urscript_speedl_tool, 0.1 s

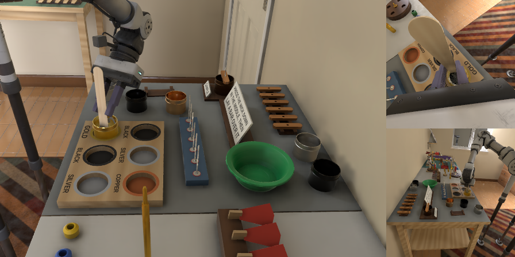R -190 431 681, -29 71 -64, -92 -1 39, 23. Base. Camera 529, 3 57 82, 100 -5 0

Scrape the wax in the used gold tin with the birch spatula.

speedl(in_tool([-0.017, -0.016, -0.017, 0.44, 0.04, -0.44]), a=5)
rq_move(255)
set_base([0.000, 0.000, 0.00])
